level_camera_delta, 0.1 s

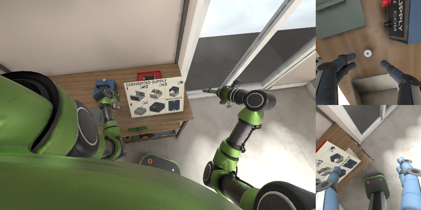R 315 585 345, 9 91 42, 86 14 -49, 126, tips 0 -75 146, 12 74 147, -12 74 147. L -320 896 465, 0 100 -3, 21 3 98, 57, tips 0 37 145, 12 -37 147, -12 -36 146. Base. Camera 1824, 0 89 46, 100 0 0

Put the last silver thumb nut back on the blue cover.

Ri500500500m500500500 L499503500500500500501t500500500i500500500m500500501 B500500500
